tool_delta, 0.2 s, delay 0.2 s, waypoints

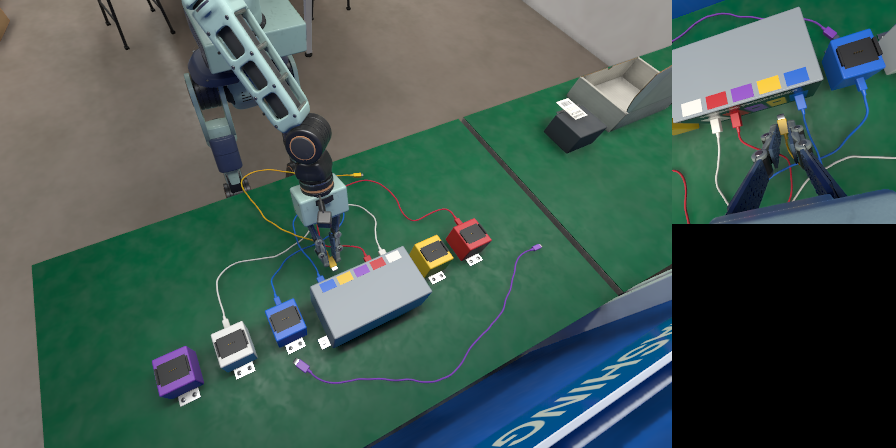R 21 700 333, 16 93 -33, -90 1 -43, 14. Base. Camera 764, 4 86 51, 100 -5 0

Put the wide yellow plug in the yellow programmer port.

R515500507500500501486 B500500500
